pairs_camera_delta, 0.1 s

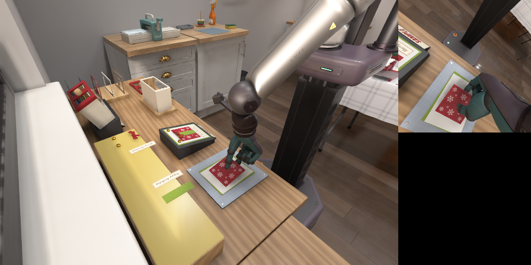R 102 99 622, -37 87 33, 73 5 68, 11, tips 16 28 124, 16 65 125, 6 44 65, -10 42 58, -22 41 52. Base. Camera 486, 0 -80 -60

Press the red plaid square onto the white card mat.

position x=-3 y=+0 z=-1 rotation rx=+2.6 ry=+2.4 rz=-3.2 grip=+30 thumb thumb_x=+0 thumb_y=-16 thumb_z=+0 index index_x=-1 index_y=+26 index_z=-3 middle middle_x=+0 middle_y=+0 middle_z=+7 ring ring_x=+0 ring_y=-1 ring_z=+5 little little_x=+0 little_y=-1 little_z=+4 | base forward=+0 left=+0 turn_left=+0.0
